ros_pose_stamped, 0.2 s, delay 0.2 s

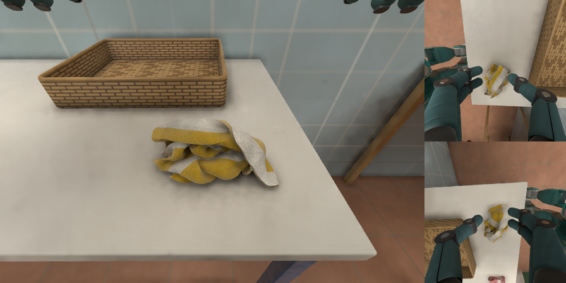R 409 -152 242, 1 0 -100, -100 0 -1, 44, tips 0 -31 146, 12 30 147, -12 30 147. L 403 146 244, 0 1 -100, 100 0 0, 44, tips 0 31 145, 12 -30 147, -12 -30 147. Base. Head 0 42. Camera 191 -1 246, 74 0 -67, 0 -100 0
right_pose: {position: {x: 0.4091, y: -0.1521, z: 0.2424}, orientation: {x: -0.706, y: 0.708, z: -0.004, w: 0.001}}
right_gripper: {position: 0.0437}
right_thumb: {thumb_x: 0.0000, thumb_y: -0.0308, thumb_z: 0.1458}
right_index: {index_x: 0.0115, index_y: 0.0297, index_z: 0.1470}
right_middle: {middle_x: -0.0115, middle_y: 0.0302, middle_z: 0.1470}
left_pose: {position: {x: 0.4032, y: 0.1461, z: 0.2442}, orientation: {x: -0.708, y: -0.707, z: -0.003, w: 0.006}}
left_gripper: {position: 0.0441}
left_thumb: {thumb_x: 0.0000, thumb_y: 0.0312, thumb_z: 0.1454}
left_index: {index_x: 0.0115, index_y: -0.0299, index_z: 0.1466}
left_middle: {middle_x: -0.0115, middle_y: -0.0301, middle_z: 0.1467}
base: {forward: 0.0000, left: 0.0000, turn_left: 0.000}
head: {pan: 0.000, tilt: 0.732}

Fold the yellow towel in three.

right_pose: {position: {x: 0.4096, y: -0.1516, z: 0.2422}, orientation: {x: -0.706, y: 0.708, z: -0.004, w: 0.001}}
right_gripper: {position: 0.0438}
right_thumb: {thumb_x: 0.0000, thumb_y: -0.0309, thumb_z: 0.1458}
right_index: {index_x: 0.0115, index_y: 0.0298, index_z: 0.1469}
right_middle: {middle_x: -0.0115, middle_y: 0.0295, middle_z: 0.1469}
left_pose: {position: {x: 0.4037, y: 0.1467, z: 0.2438}, orientation: {x: -0.708, y: -0.707, z: -0.003, w: 0.006}}
left_gripper: {position: 0.0443}
left_thumb: {thumb_x: 0.0000, thumb_y: 0.0316, thumb_z: 0.1454}
left_index: {index_x: 0.0115, index_y: -0.0303, index_z: 0.1466}
left_middle: {middle_x: -0.0115, middle_y: -0.0294, middle_z: 0.1466}
base: {forward: -0.0019, left: -0.0147, turn_left: 0.000}
